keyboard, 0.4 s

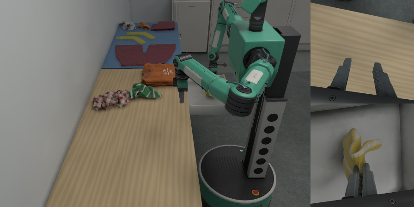R 426 1104 1875, -2 87 -50, -2 -50 -87, 4. L 112 772 1169, -1 100 1, -1 1 -100, 38. Base. Camera 1896, -2 57 82, 100 3 0

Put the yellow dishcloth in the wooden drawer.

R> d21 f36 w40 i5 x1
